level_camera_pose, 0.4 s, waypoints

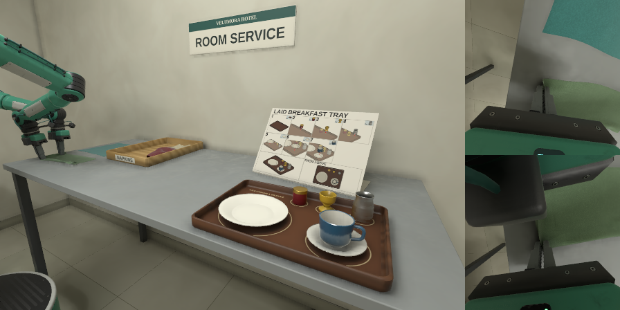R -963 320 1182, 10 99 13, 92 -4 -38, 6. L -925 321 1270, 3 100 -9, 93 -6 -38, 3. Base. Camera 335, 0 25 97, 100 0 0
R259580546510599513592496462006 L269580568503600491593494462003 B500500500

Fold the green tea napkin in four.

R260577545510599513592496461000 L270577567502600491592494462005
